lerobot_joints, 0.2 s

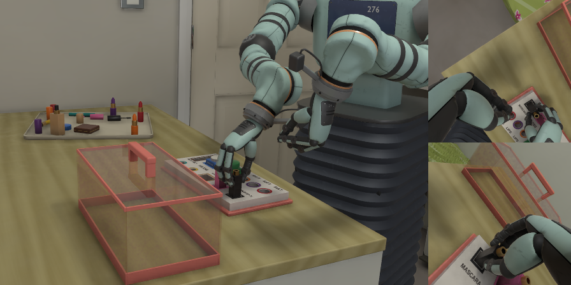R joints 74 1 -54 43 44 -87 97, 627 37 860, 1 -4 -100, 97 -24 2, 18, tips 12 23 105, 20 54 105, 5 53 106. L joints 71 24 -12 42 101 -125 143, 634 147 965, -9 -87 -48, -4 -48 88, 0, tips 10 -34 103, 19 -39 104, 3 -41 105. Torso joints 262. Base. Camera 1363 624 1195, -72 -64 -27, -67 74 4
{"right_j1.pos": 74.0, "right_j2.pos": 0.7, "right_j3.pos": -54.2, "right_j4.pos": 43.0, "right_j5.pos": 44.3, "right_j6.pos": -87.4, "right_j7.pos": 96.6, "right_grip.pos": 23, "right_thumb_x.pos": 12.3, "right_thumb_y.pos": 22.6, "right_thumb_z.pos": 104.8, "right_index_x.pos": 20.1, "right_index_y.pos": 53.8, "right_index_z.pos": 105.2, "right_middle_x.pos": 5.0, "right_middle_y.pos": 53.1, "right_middle_z.pos": 105.8, "left_j1.pos": 70.6, "left_j2.pos": 23.8, "left_j3.pos": -12.5, "left_j4.pos": 41.6, "left_j5.pos": 100.8, "left_j6.pos": -125.3, "left_j7.pos": 143.1, "left_grip.pos": 0, "left_thumb_x.pos": 10.2, "left_thumb_y.pos": -33.9, "left_thumb_z.pos": 103.2, "left_index_x.pos": 18.6, "left_index_y.pos": -38.8, "left_index_z.pos": 104.3, "left_middle_x.pos": 3.2, "left_middle_y.pos": -41.4, "left_middle_z.pos": 105.2, "t1.pos": 262.3, "forward.pos": 0.0, "left.pos": 0.0, "turn_left.pos": 0.0}

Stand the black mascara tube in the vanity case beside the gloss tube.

{"right_j1.pos": 74.3, "right_j2.pos": 1.5, "right_j3.pos": -53.1, "right_j4.pos": 45.1, "right_j5.pos": 45.2, "right_j6.pos": -89.9, "right_j7.pos": 97.0, "right_grip.pos": 38, "right_thumb_x.pos": 12.3, "right_thumb_y.pos": 14.6, "right_thumb_z.pos": 104.8, "right_index_x.pos": 20.1, "right_index_y.pos": 61.8, "right_index_z.pos": 105.2, "right_middle_x.pos": 5.0, "right_middle_y.pos": 63.1, "right_middle_z.pos": 105.8, "left_j1.pos": 70.5, "left_j2.pos": 23.8, "left_j3.pos": -12.5, "left_j4.pos": 41.7, "left_j5.pos": 100.8, "left_j6.pos": -125.4, "left_j7.pos": 143.1, "left_grip.pos": 0, "left_thumb_x.pos": 11.2, "left_thumb_y.pos": -36.9, "left_thumb_z.pos": 102.8, "left_index_x.pos": 18.3, "left_index_y.pos": -40.0, "left_index_z.pos": 103.8, "left_middle_x.pos": 3.4, "left_middle_y.pos": -40.8, "left_middle_z.pos": 104.4, "t1.pos": 262.3, "forward.pos": 0.0, "left.pos": 0.1, "turn_left.pos": 0.0}
